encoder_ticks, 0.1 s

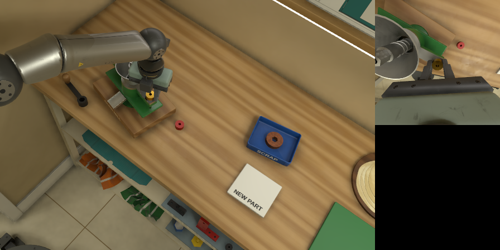R joints -4 52 -23 64 20 67 -39, 694 -95 146, 1 0 -100, 34 -94 0, 26. Torso joints 578. Base. Camera 225 -476 1052, 44 23 -87, 60 -79 10
2008,2639,1785,2779,2275,2812,1605,26,578,0,0,2048

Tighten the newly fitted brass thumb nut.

1978,2649,1726,2781,2323,2820,1898,0,578,0,0,2048
